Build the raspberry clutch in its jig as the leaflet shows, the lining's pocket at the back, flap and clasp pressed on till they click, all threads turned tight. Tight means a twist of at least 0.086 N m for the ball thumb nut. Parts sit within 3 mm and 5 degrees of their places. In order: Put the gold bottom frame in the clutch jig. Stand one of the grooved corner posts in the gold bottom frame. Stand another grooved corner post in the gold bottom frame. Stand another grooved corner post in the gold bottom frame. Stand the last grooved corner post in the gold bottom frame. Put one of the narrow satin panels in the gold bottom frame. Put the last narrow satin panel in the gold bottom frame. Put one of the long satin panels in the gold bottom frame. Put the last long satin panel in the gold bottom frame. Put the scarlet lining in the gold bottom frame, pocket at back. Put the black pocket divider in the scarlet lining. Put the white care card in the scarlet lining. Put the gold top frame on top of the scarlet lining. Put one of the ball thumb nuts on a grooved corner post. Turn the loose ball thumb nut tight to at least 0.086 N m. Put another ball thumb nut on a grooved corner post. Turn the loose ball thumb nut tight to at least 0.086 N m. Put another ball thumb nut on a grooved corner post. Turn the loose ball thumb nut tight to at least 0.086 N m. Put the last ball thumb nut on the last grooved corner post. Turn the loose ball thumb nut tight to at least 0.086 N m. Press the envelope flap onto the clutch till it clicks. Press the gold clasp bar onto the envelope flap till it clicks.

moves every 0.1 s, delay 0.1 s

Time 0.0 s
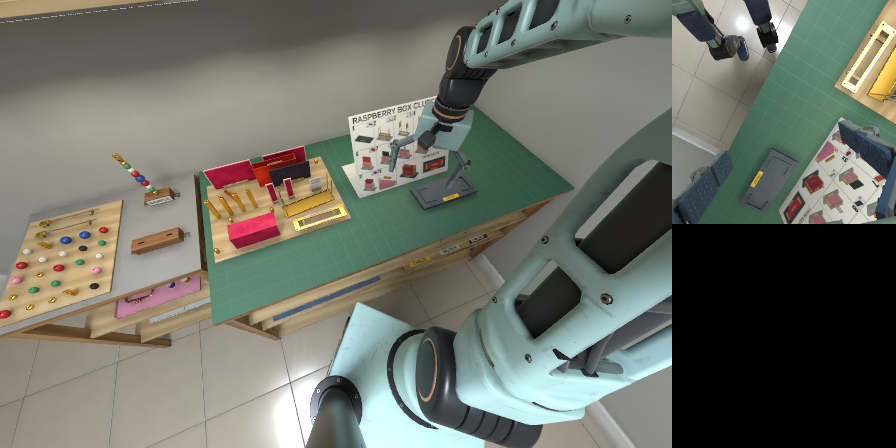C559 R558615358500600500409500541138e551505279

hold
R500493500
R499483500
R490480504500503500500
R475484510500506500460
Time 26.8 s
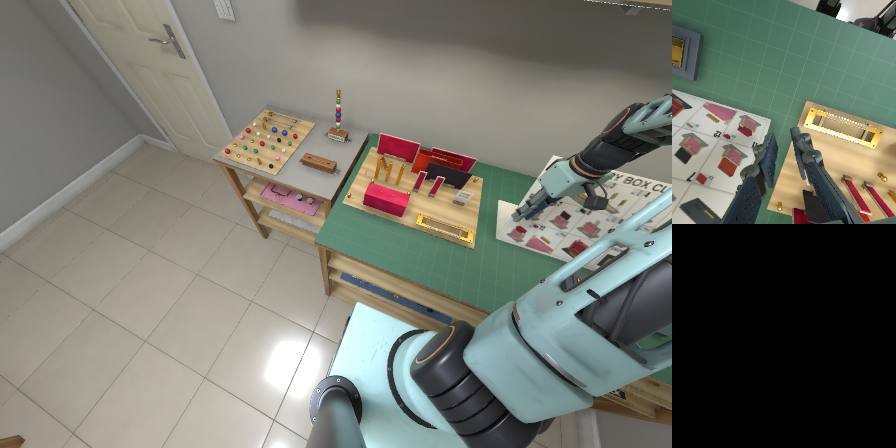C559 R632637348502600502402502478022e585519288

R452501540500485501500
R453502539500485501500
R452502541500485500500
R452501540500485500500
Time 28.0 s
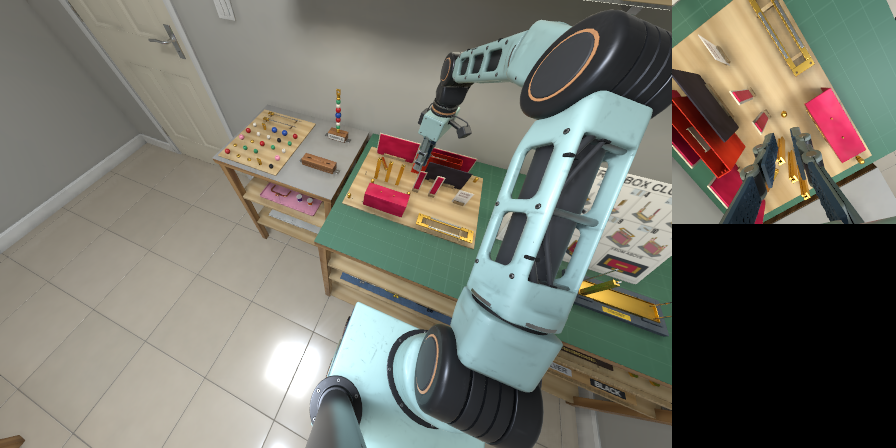C559 R571638399501600500436500424022e567535317

R451502541501485500500
R457505537501487500500
R465514529501489501500
R478522519501493500500
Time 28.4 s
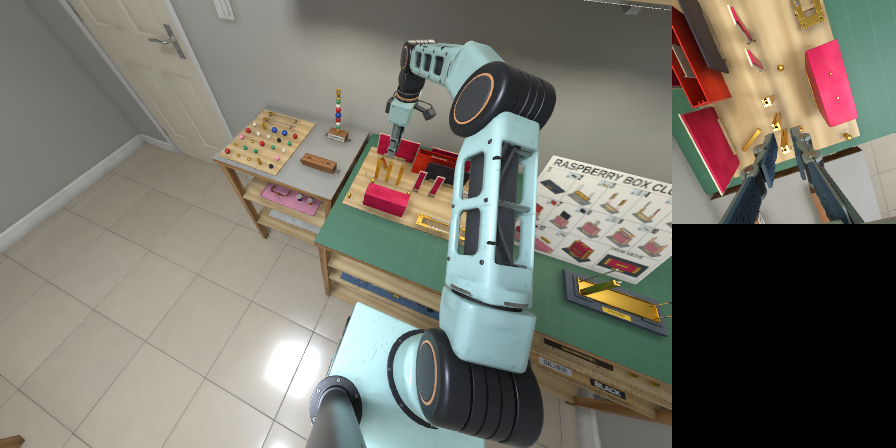C559 R549640417501600499455500411022e554556332

R491524510501497500500
R498518503
R501509500
R501502500
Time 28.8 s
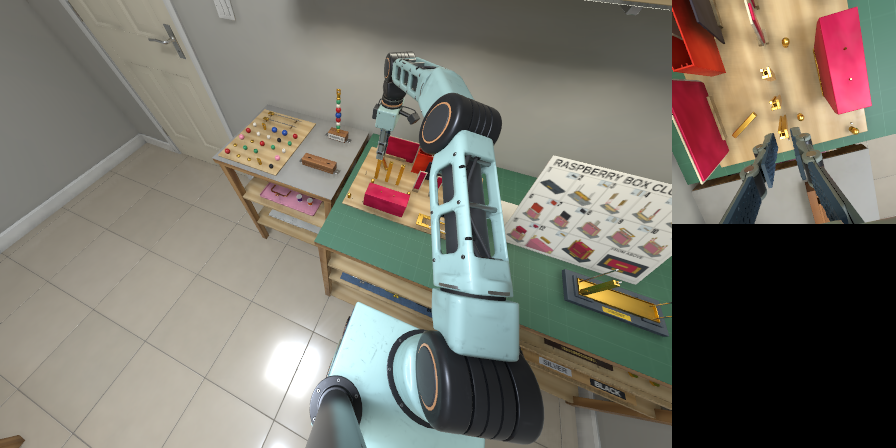C559 R545649420501600500459500409022e552562334

hold
hold
R500506500
R500513501
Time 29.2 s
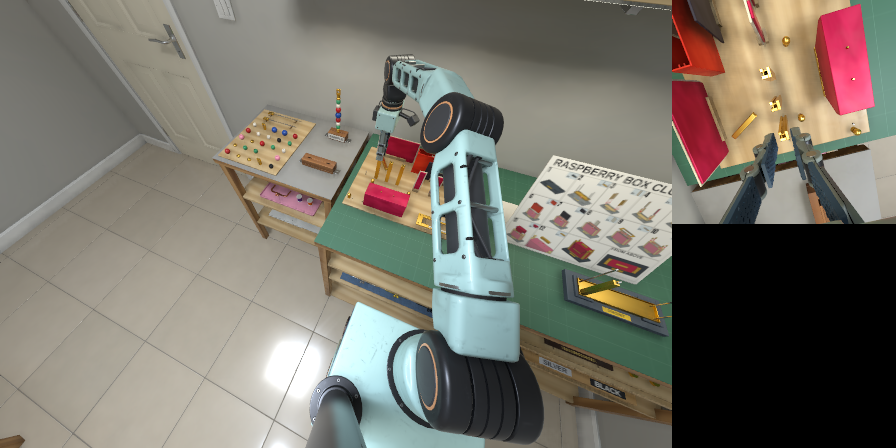C559 R545649420500600500459500409022e552562334

R500516501
R500513500
R500507500
R500502500
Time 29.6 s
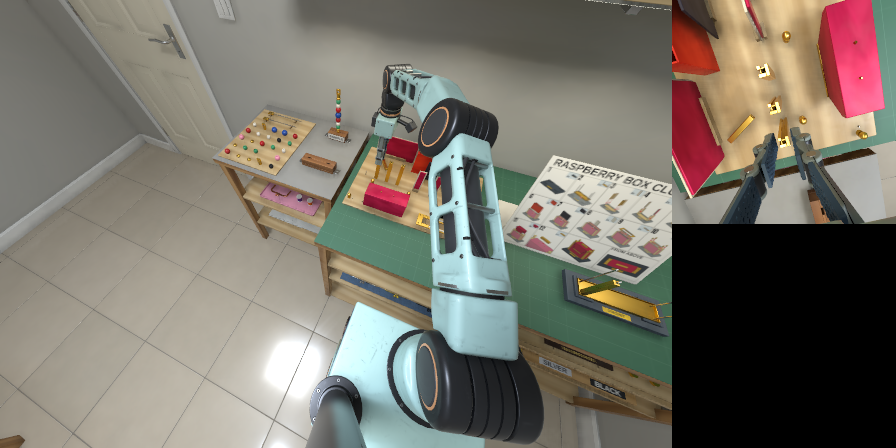C559 R545655420500600500459500409022e552564335

hold
R500500500
hold
R500500500500501500478
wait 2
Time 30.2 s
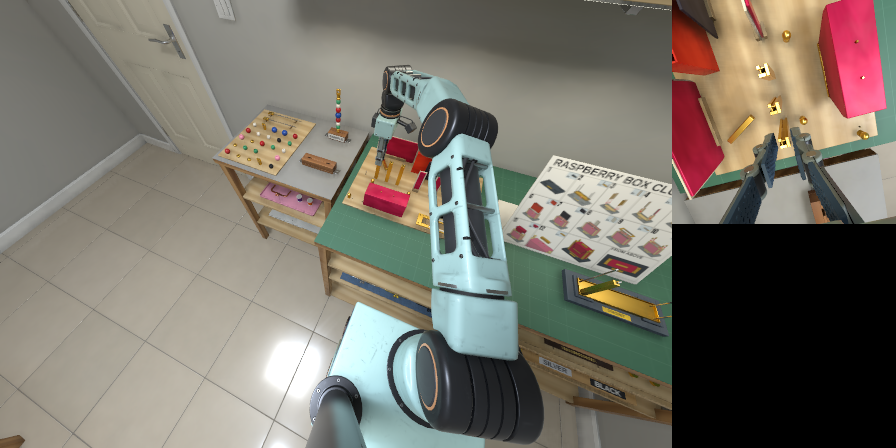C559 R545655421500600500459500409021e552565335

hold
hold
hold
hold
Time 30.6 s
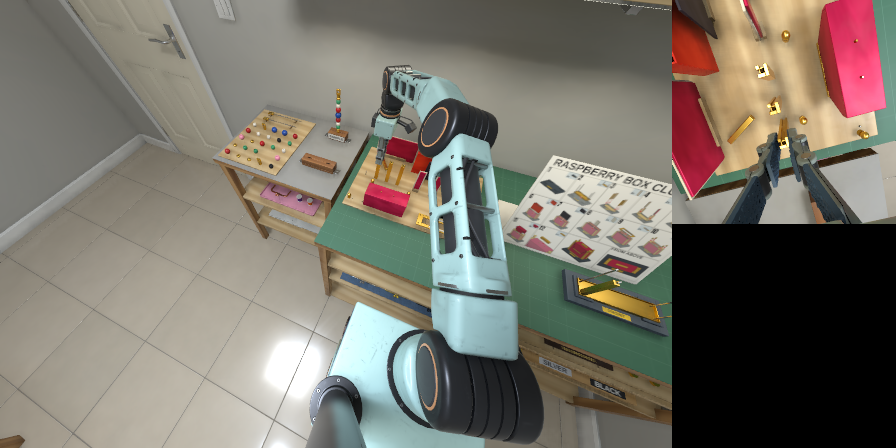C559 R545655421500600500458500409013e552564335

hold
R500490500
R500477500
R500460500
R501449499
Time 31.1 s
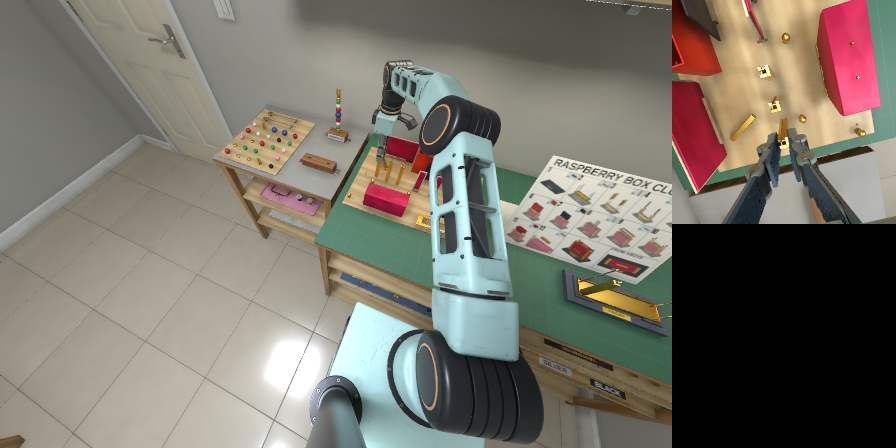C559 R545651421501600500458501409013e552562334

R506442495505500500500
R514443489510501500500
R529456477508507500500
R540475469502514501500
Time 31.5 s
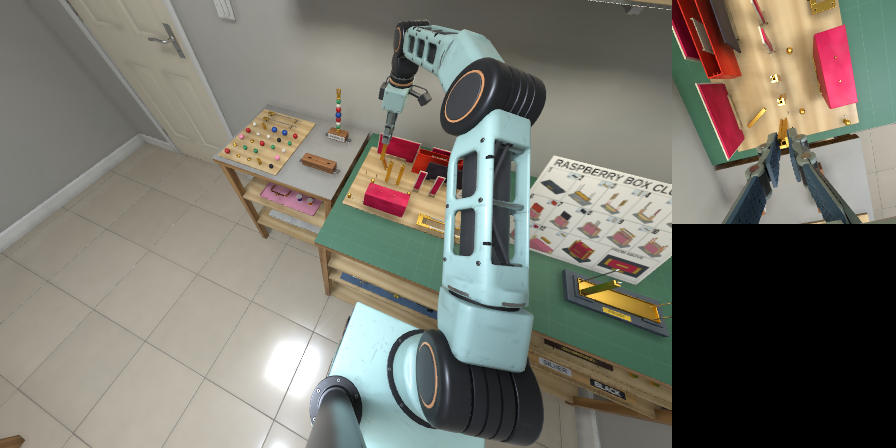C559 R548627419501600509458508410013e555544326

R547489465497516501500
R551494462494516501500
R550496462493515501500
R551497462494515501500
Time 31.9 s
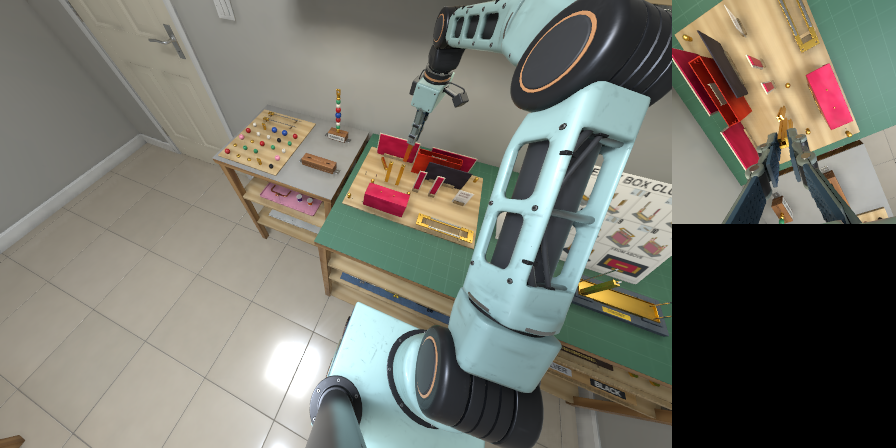C559 R567620404501600508439507421013e564529313

R551497461495516501500
R550497461496516501500
R550497462498515500500
R549496463499514500500
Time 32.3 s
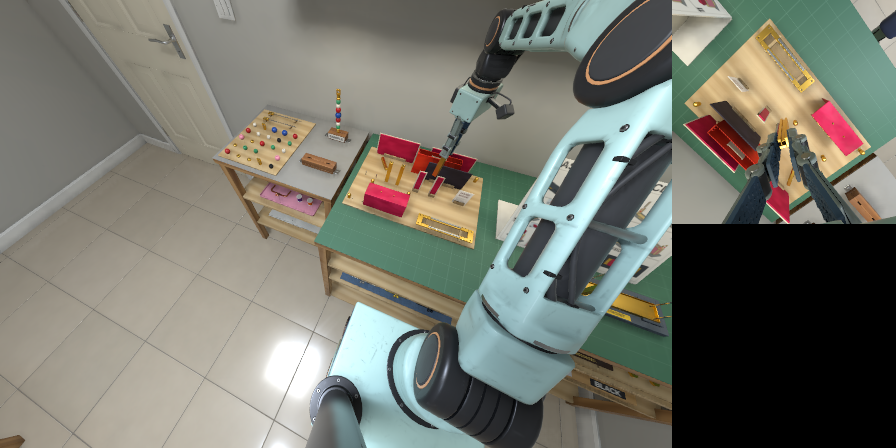C559 R590618387501600501422501437013e571524304

R551496461499515500500
R551496461499516500500
R550497463500515500500
R550497462500515500500
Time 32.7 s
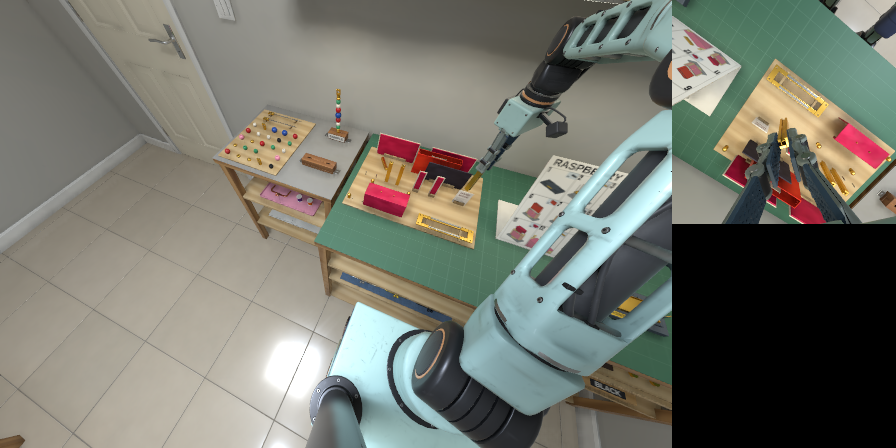C559 R611617371500600500410500456013e577519294

R550496462499515500500
R549497463499515499500
R551497462500515499500
R551496462500515499500
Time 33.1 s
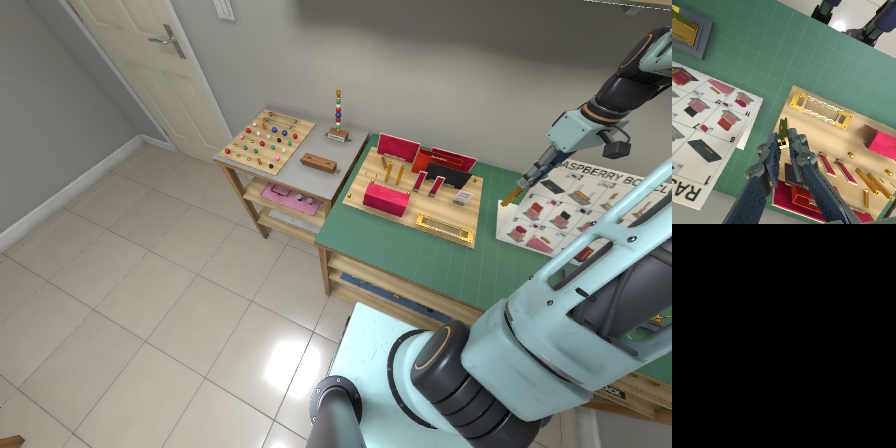C559 R633615354500600499402500478013e582518287

R550496462500515500500
R550497463500515500500
R551497462499515499500
R549497463499515499500
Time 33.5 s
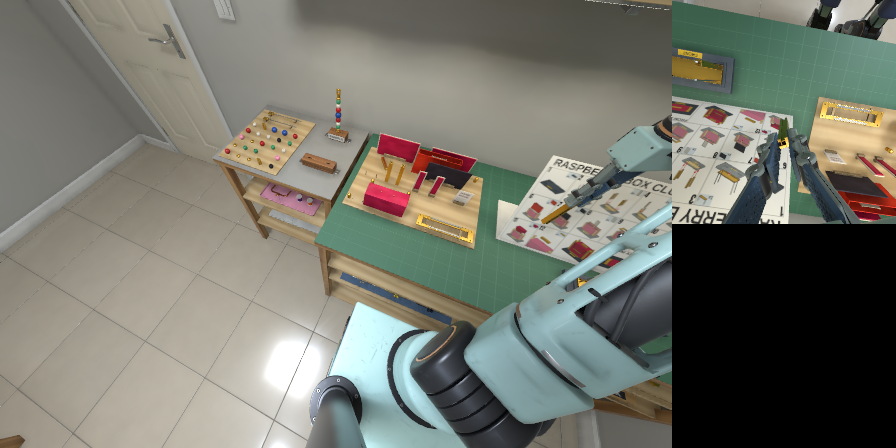C559 R658614335500600500400500504013e593521282

R550496462500515499500
R550496463500515500500
R551497462500515500500
R548500464500514499500
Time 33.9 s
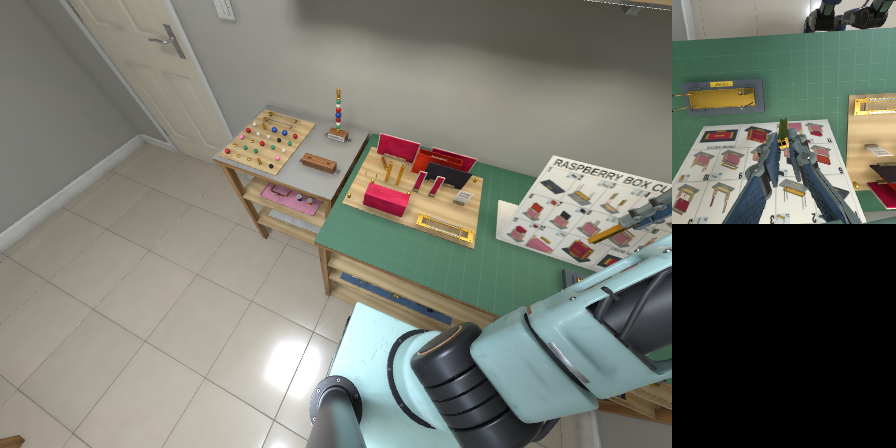C559 R678612321500600499403500524013e601527280

R537509471500511499500
R525518481500508499500
R513522491
R504519498
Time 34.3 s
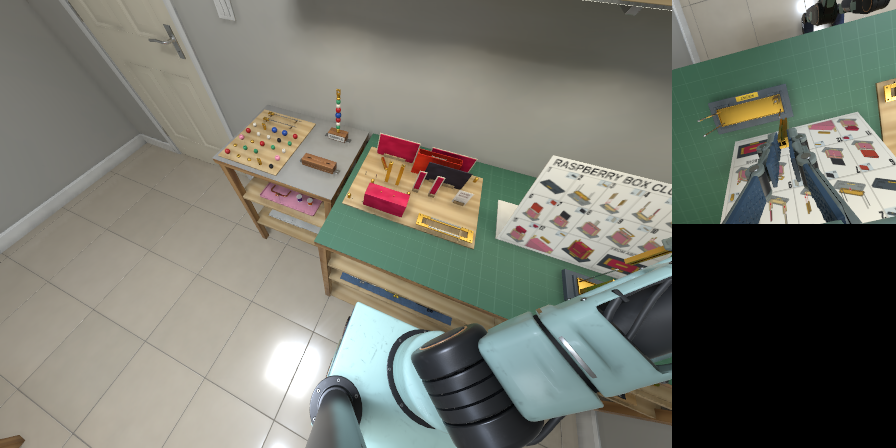C559 R694616308500600499408500540013e612537277

R499512501
hold
hold
R500499500
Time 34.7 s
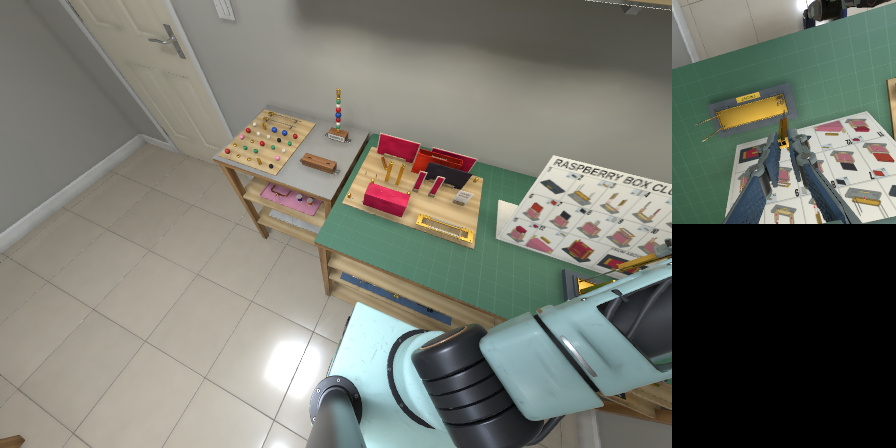C559 R695622308501600499409501541013e613538277

R500500500
R500502500
R501505499
R501506499
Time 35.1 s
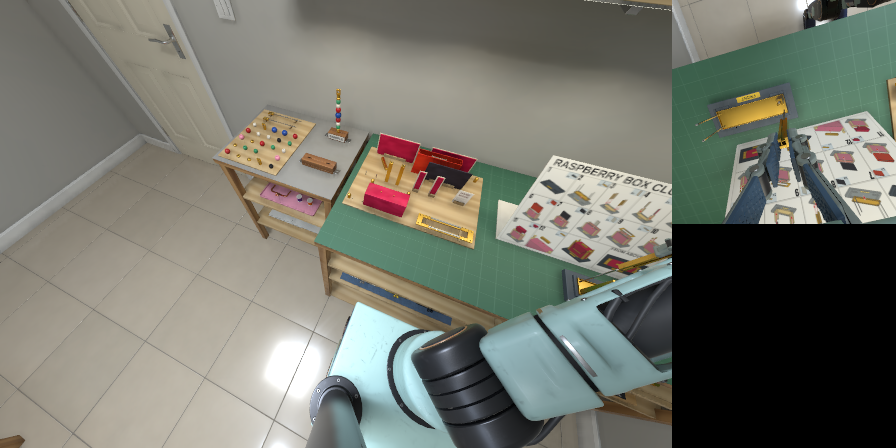C559 R695622308501600499409501541013e613538277

R500506500
R499505500
R500504500
hold
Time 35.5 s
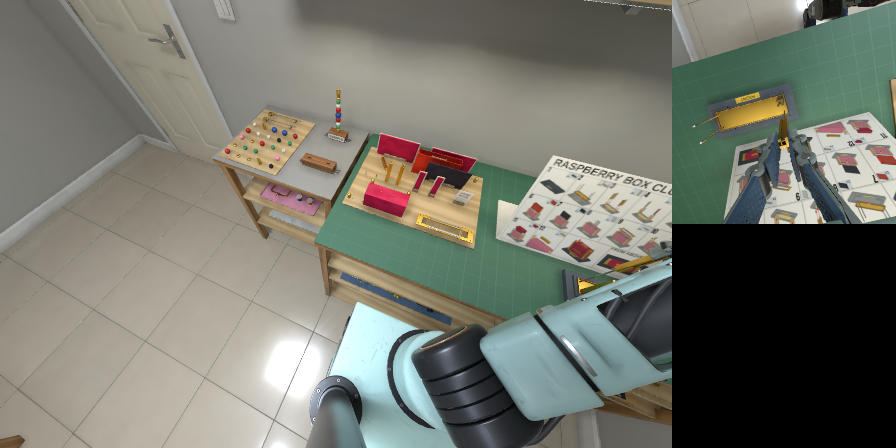C559 R695625307500600499409501541013e613539277

hold
hold
R500509500
R500520500
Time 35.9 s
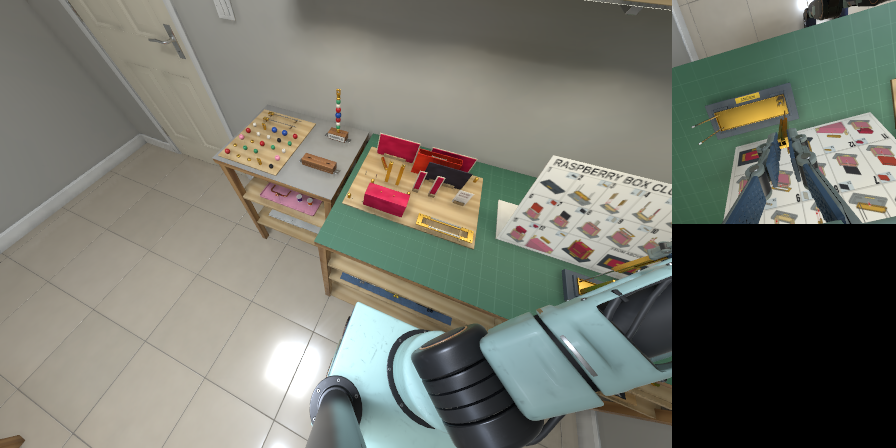C559 R695625307501600499409501541013e614539277

R500532500
R501540501
R500531500
R500530499
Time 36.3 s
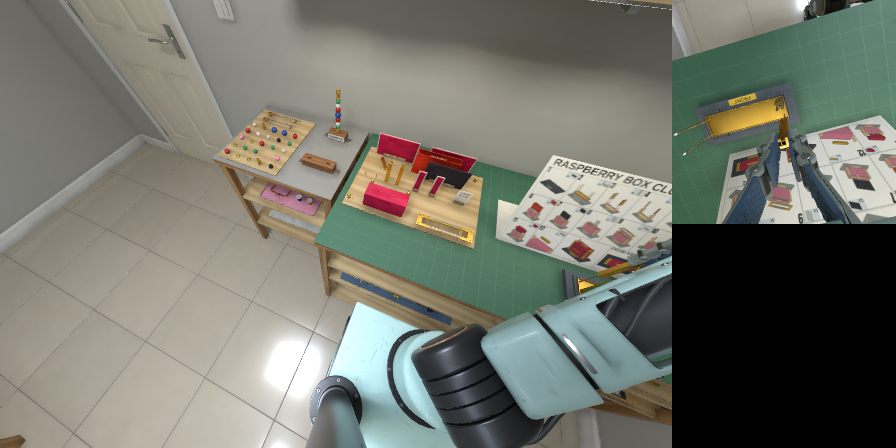C559 R695637308500600499409501541013e615542278

R501530500
R501529500
R501521500
R501514499
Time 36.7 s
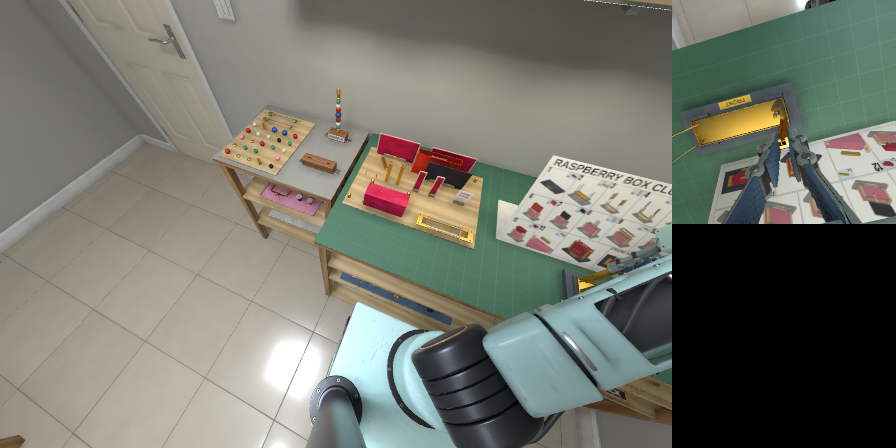C559 R695650307500600499409501541013e618547279

R501506499
hold
hold
R501501499500500500510
R501501499500500500509
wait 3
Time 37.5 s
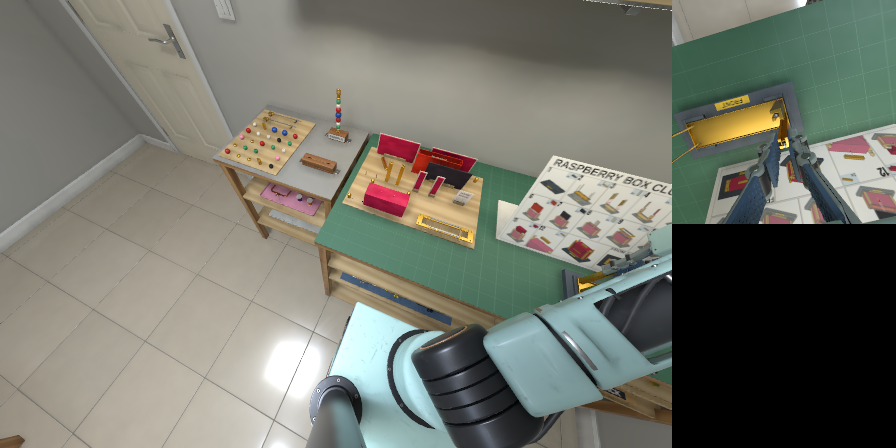C559 R695652307500600499409501540013e619548279

hold
hold
hold
R499494501
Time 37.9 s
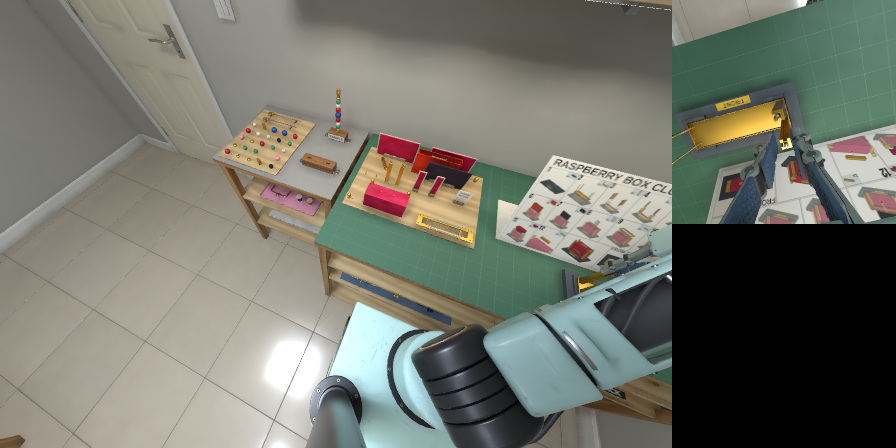C559 R695652307500600499409501541022e619548279

R499484501
R494473505
R484464512
R471469522
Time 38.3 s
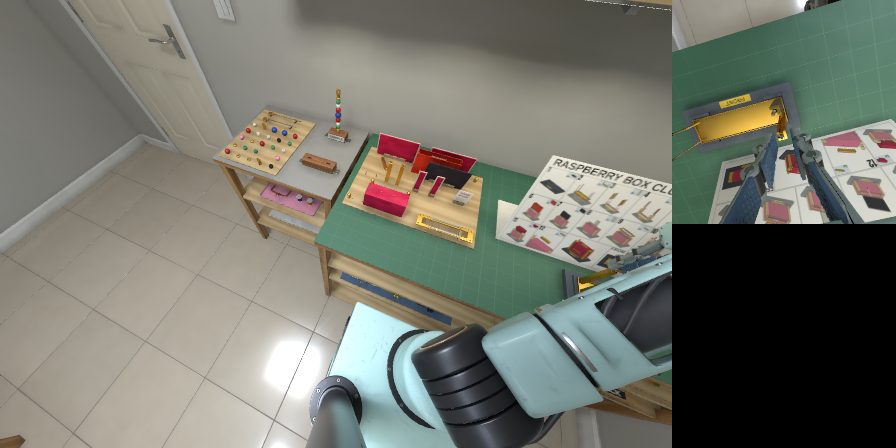C559 R693644309501600499409501541022e617545279

R459483531e475473508
R452496538
R450500539
R451501538
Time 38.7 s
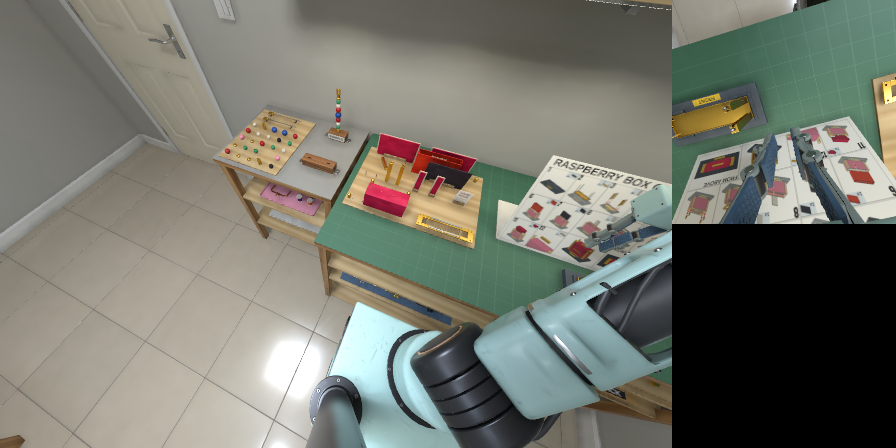C559 R675638323501600499409501540022e606533282

R452501537
R452501537
R451500539
R450500539
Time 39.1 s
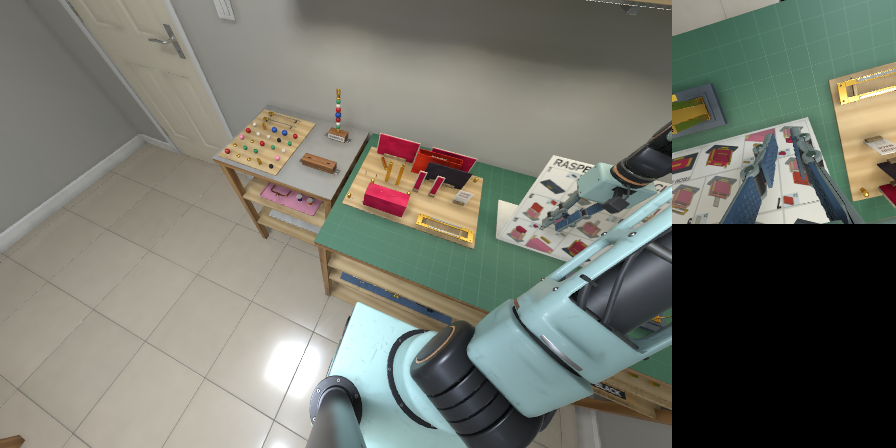C559 R654638339501600499409501541022e595527289

R451500539
R452501537
R451501538
R451501538
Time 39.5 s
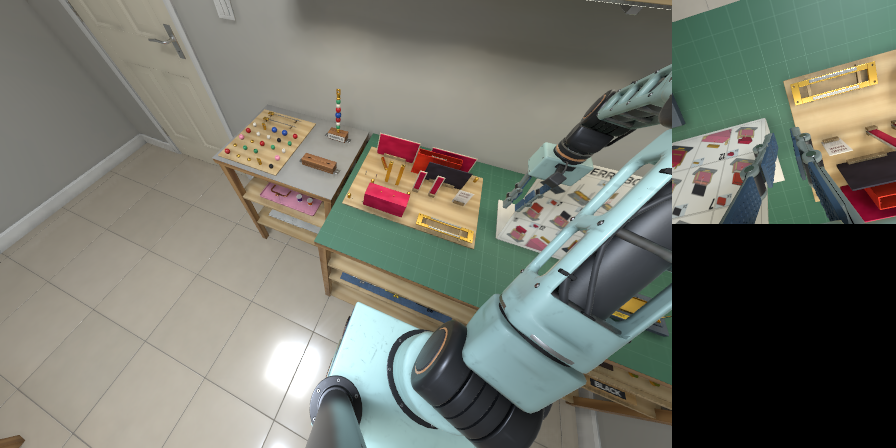C559 R632638356501600499409501541022e585524296

R451501538
R450500539
R451500538
R451501539
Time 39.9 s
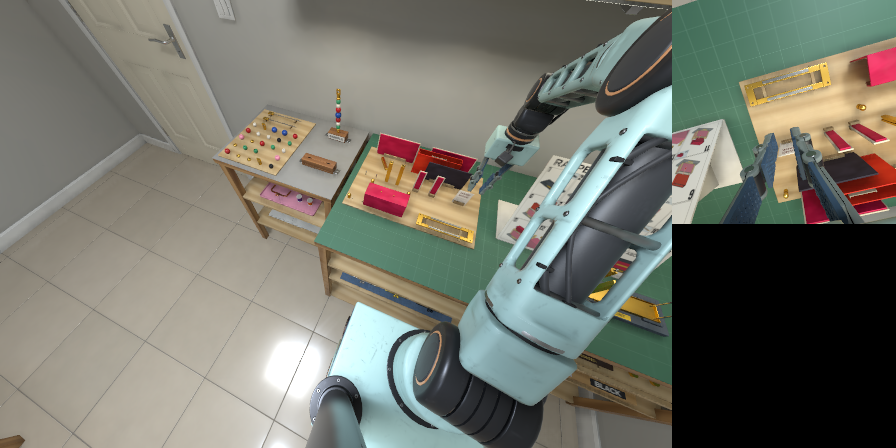C559 R611638373501600499409501540022e576525303

R450501539
R451501538
R451501539
R451501539
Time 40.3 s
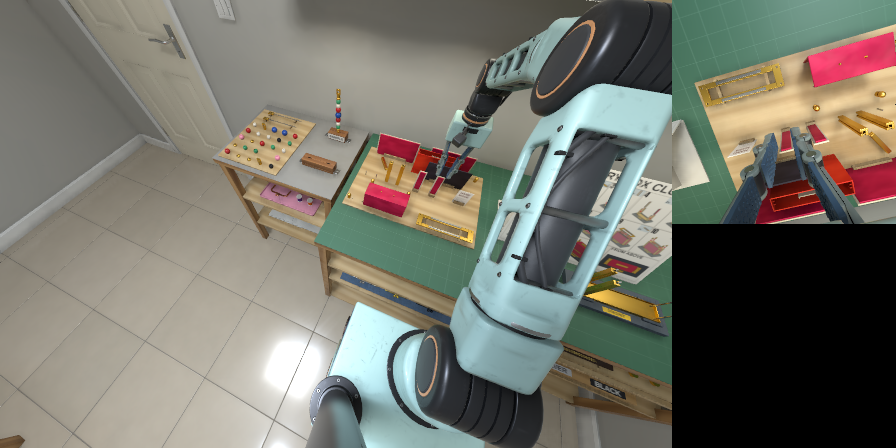C559 R590638389501600499409501541022e567530312

R450500539
R451500538
R451501538
R457507534
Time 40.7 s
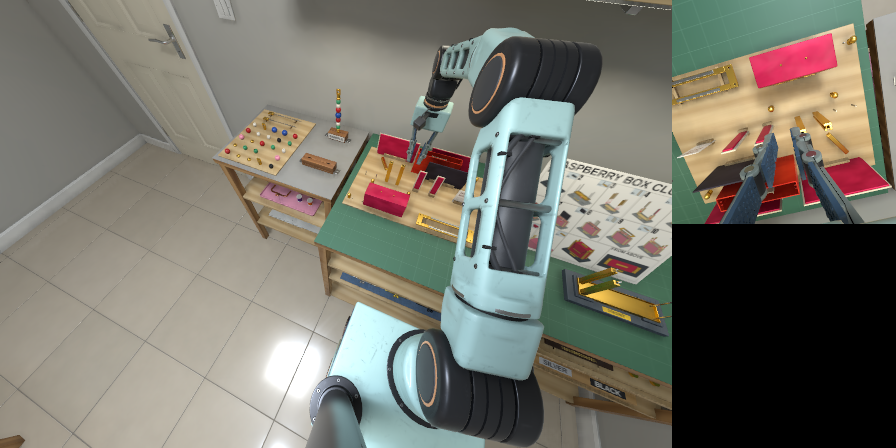C559 R568639406501600499409501541022e558539322

R468516526
R480522516
R492523507
R499517502
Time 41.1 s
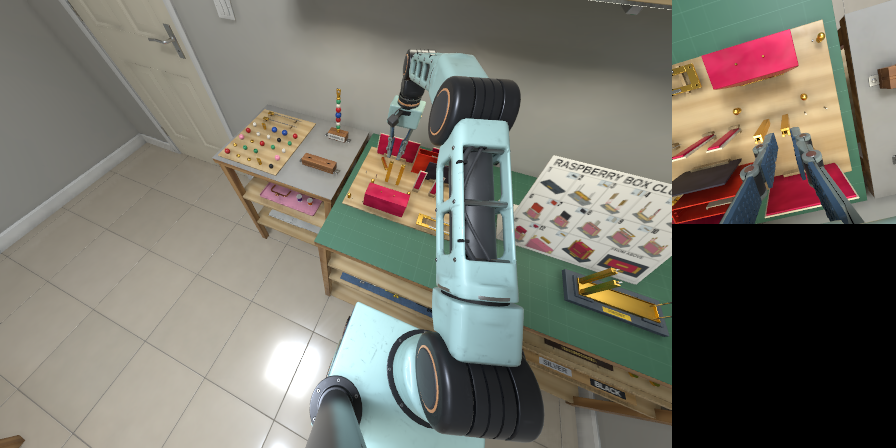C559 R555647416501600499409501541022e551554331

R501508500
hold
hold
hold
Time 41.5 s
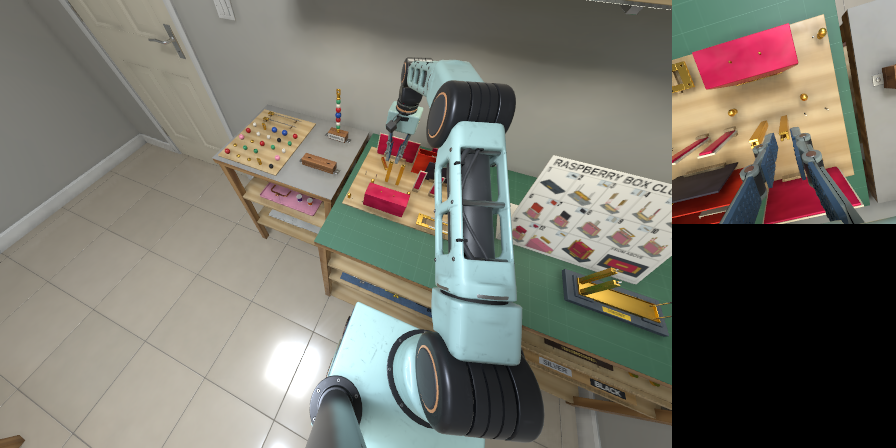C559 R556649416500600499409501541022e551555332

R500506501
R500513501
R500516500
R500513500
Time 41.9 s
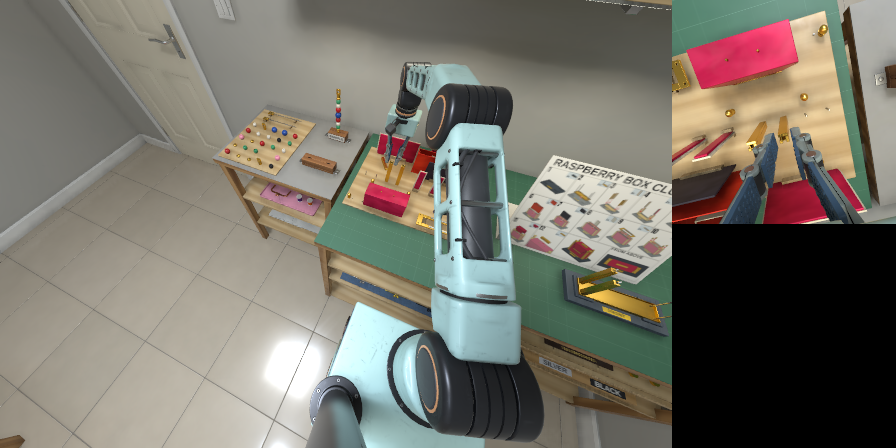C559 R556653416500600499409501541022e551556332

R500507500
hold
hold
R500500500500500500478
hold
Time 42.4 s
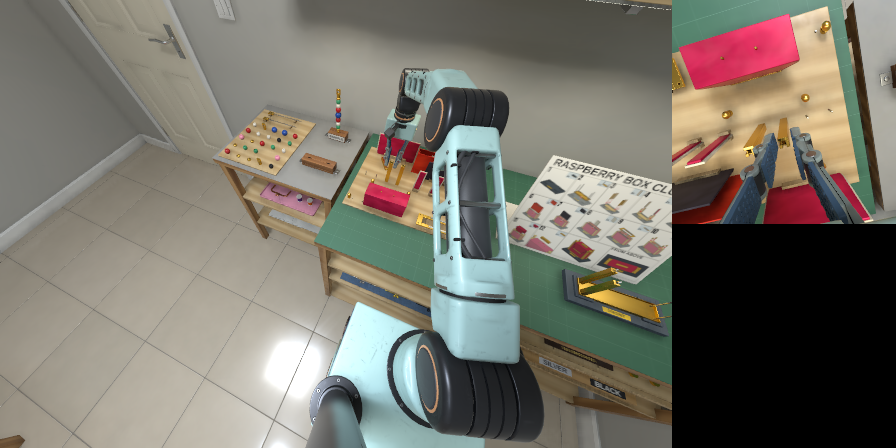C559 R556655416500600499409501541022e551557333

hold
hold
hold
hold
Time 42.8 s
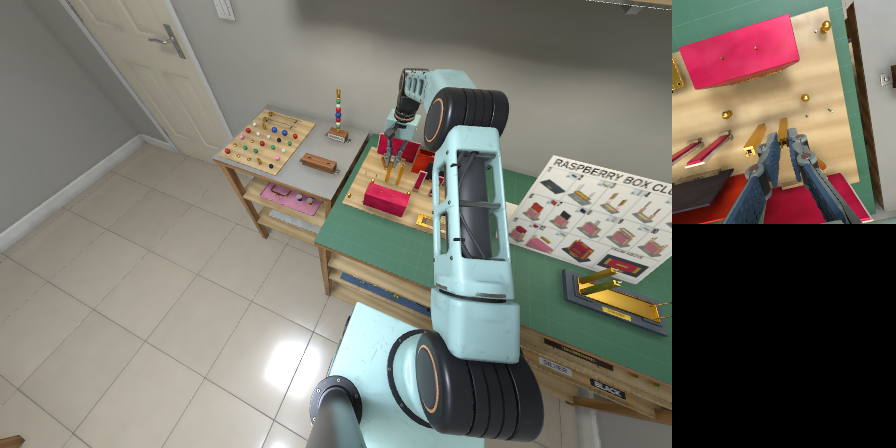C559 R556655416500600499409501541014e551557333

hold
hold
R500489500
R500475500
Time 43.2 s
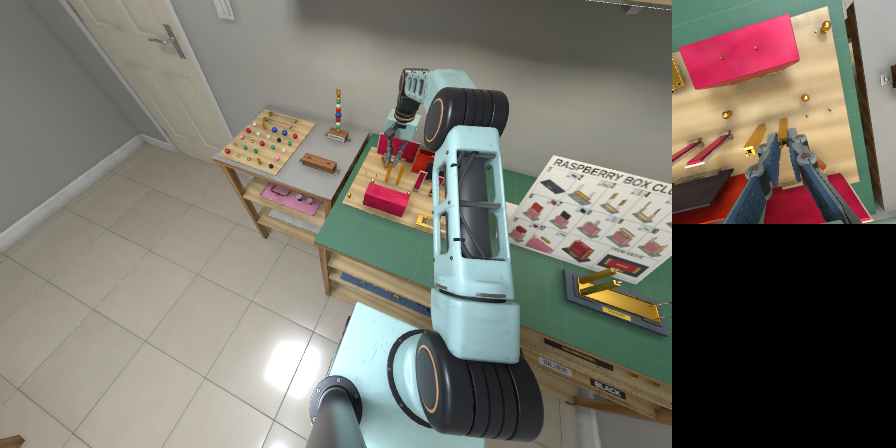C559 R556655416500600499409501541013e551557333

R500457499
R501446499501500500500
R504437497507500499500
R509440492512499499500
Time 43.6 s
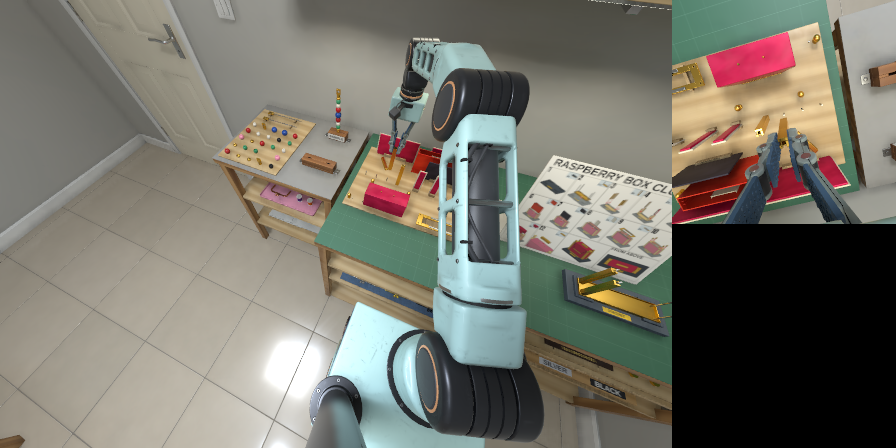C559 R556635416501600502409500541013e551550329

R523452479508493499500
R537470467500486498500
R547487461494483498500
R549497458492483499500
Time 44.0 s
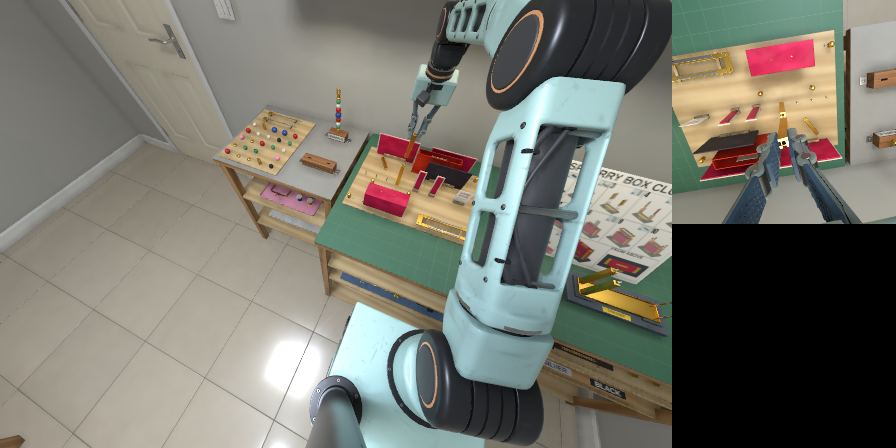C559 R568617406502599511404499527013e555528314

R550501457492483500500
R551500456492483501500
R550500457495483501500
R549501457498483500500
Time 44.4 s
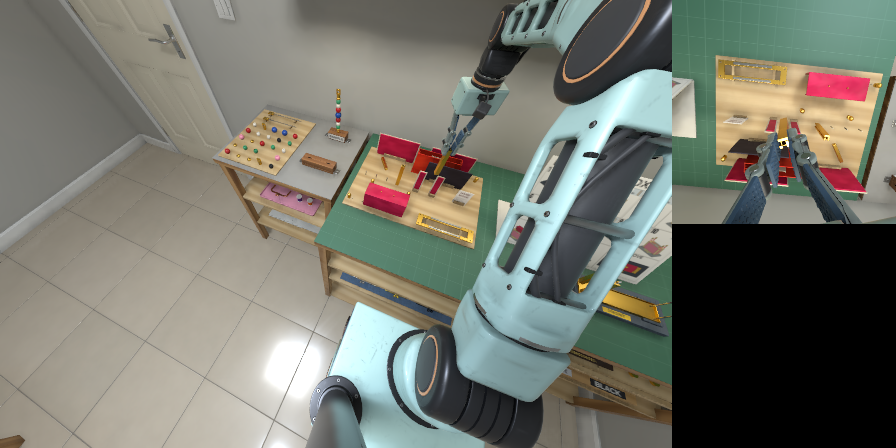C559 R592617385500600500400500498013e567522303

R549500456499483500500
R549499457500483500500
R547500460500484500500
R543500463499486499500
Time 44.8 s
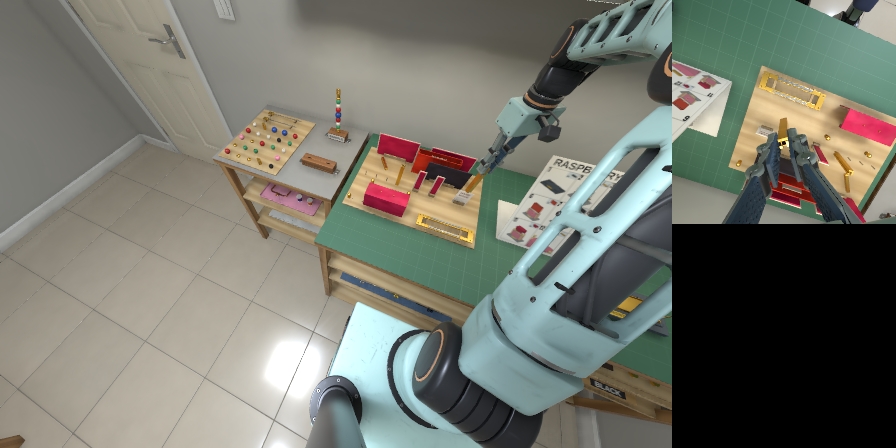C559 R611617368499600501403500476013e573518294

R533500472499489499500
R520500483500493500500
R510500492499496500500
R503500497
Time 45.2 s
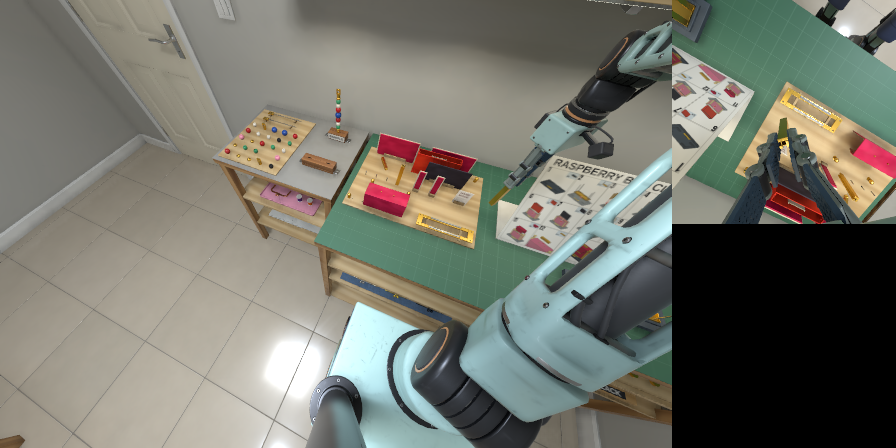C559 R624617358499600501407500462013e578516288

hold
hold
hold
B500497500
B500492500
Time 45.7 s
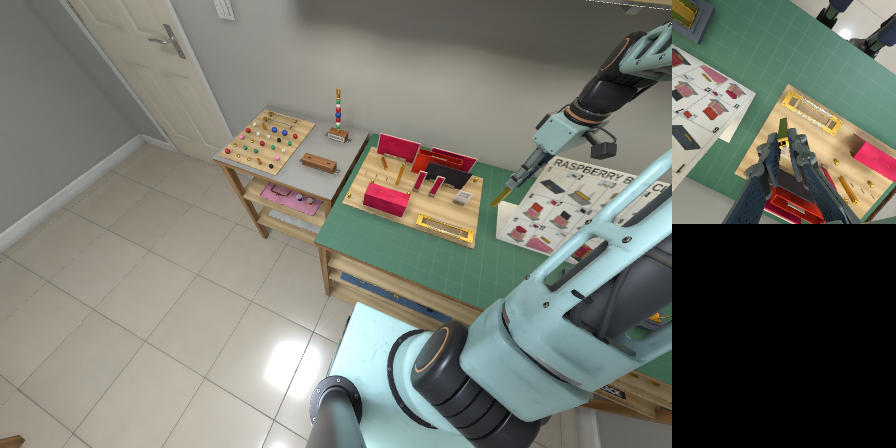C559 R624617357500600500408500462013e579516288

B500485500
R501500500501500500500 B500480500
B500474500
B500471500
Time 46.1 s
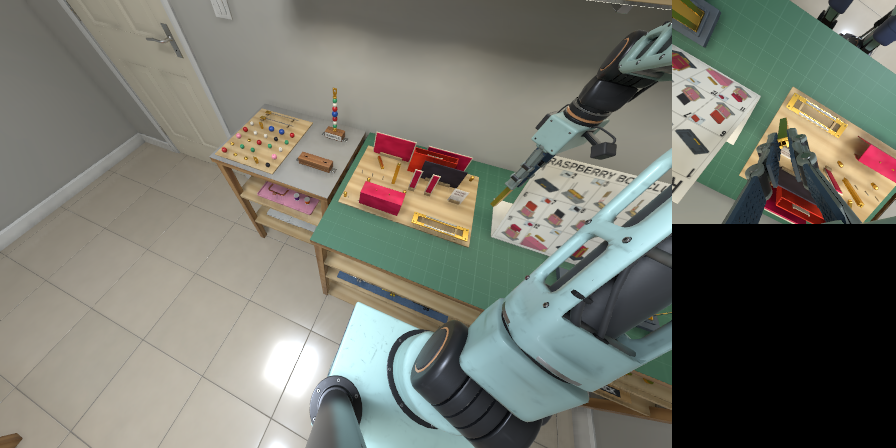C559 R624617357500600500408500462013e580516287

B500468500
B500466500
B500464500
B500464500
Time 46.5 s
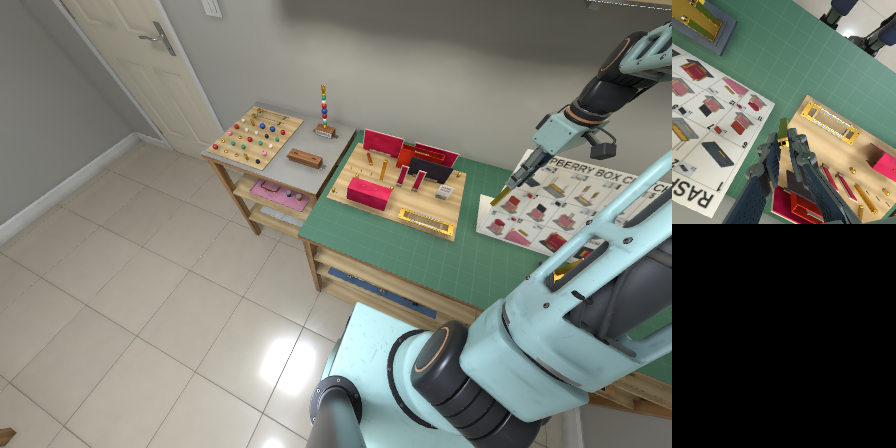C559 R624617357500600500408500462013e579516288

B499466500
B499468500
B500471500
B500476500
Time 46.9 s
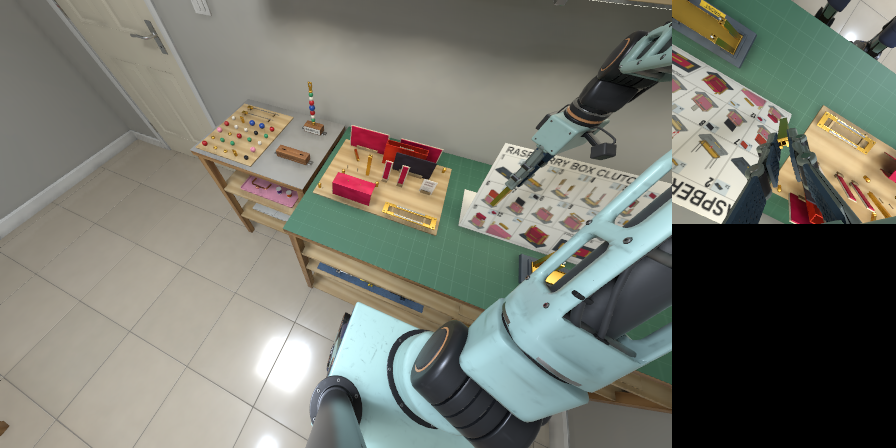C559 R624617357500600500408500462013e579516288

B500480500
B500485500
B500490500
hold
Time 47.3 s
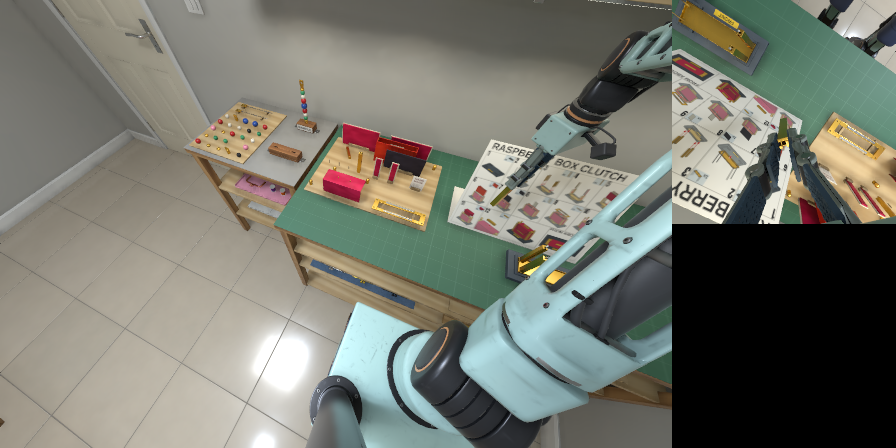C559 R624617357500600500408500462013e578516288

hold
hold
hold
hold
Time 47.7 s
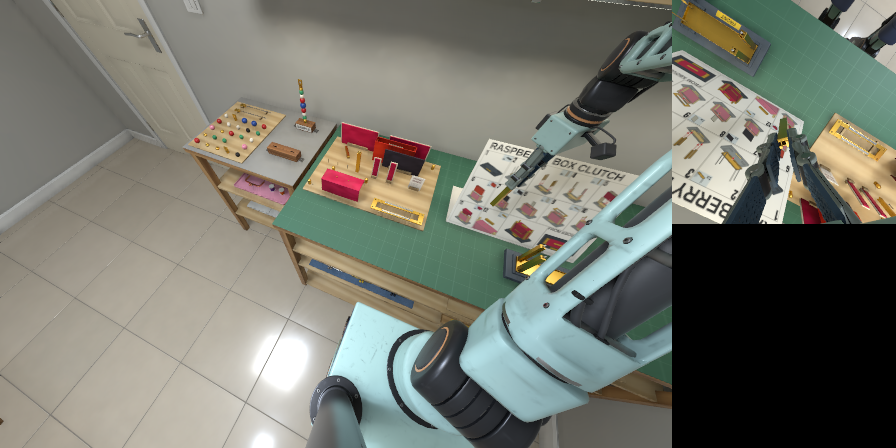C559 R624617357500600500408500462013e579516288

R507499494500498500500
R515499487500495500500
R527499476500492500500
R536498469500489500500
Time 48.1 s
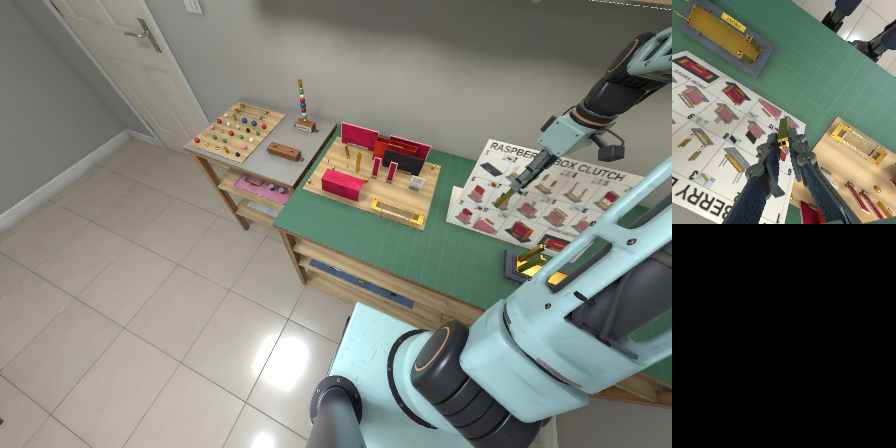C559 R627617355500600500409500458013e580516286

R542497464500487500500
R545497461499486500500
R546498460499485499500
R546498461500485499500
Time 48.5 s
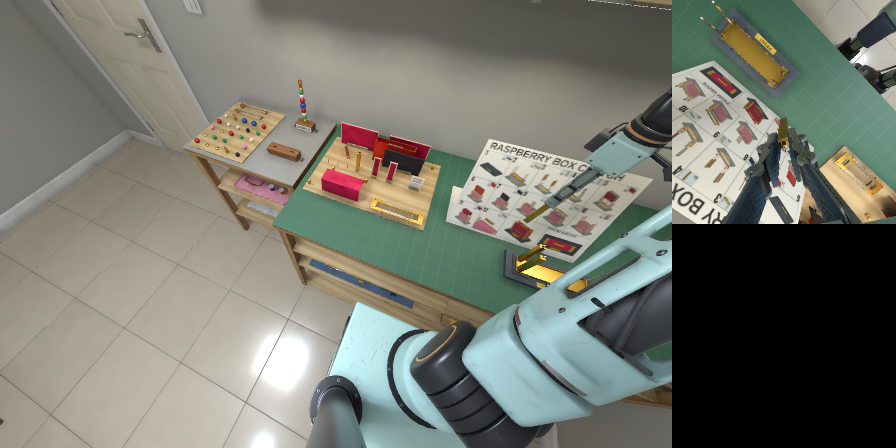C559 R645616340500600500418500442013e586516280

R546497460500485500500
R546497459500485500500
R546498460499485499500
R546498460499486499500
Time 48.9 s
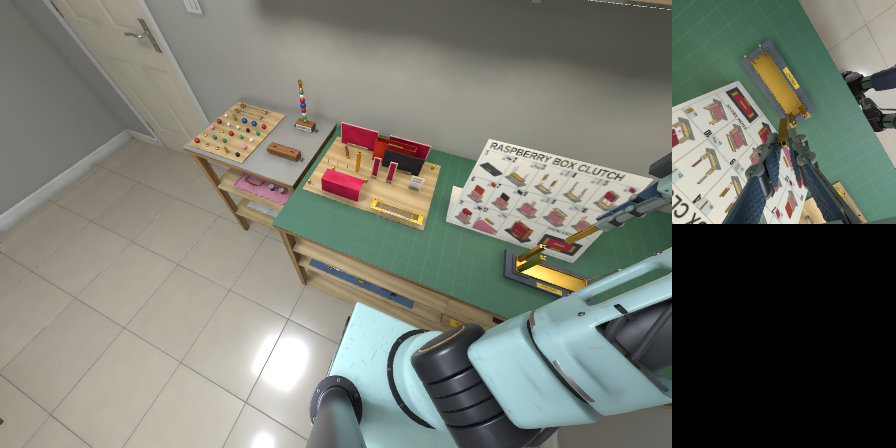C559 R665615322500600500434500425013e595520274

R546497461500486499500
R546499461500486499500
R538505467500488499500
R528512476499491499500
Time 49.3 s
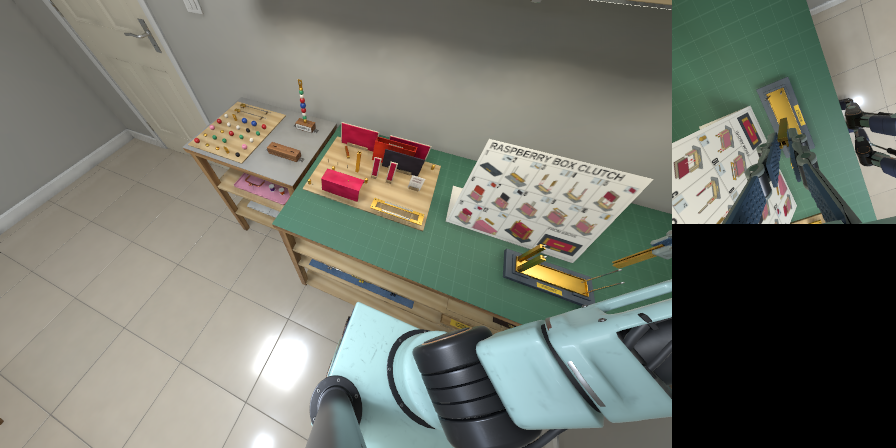C559 R687614303500600500453500412013e609529267

R516516487499495499500
R505516496
R500510500
hold
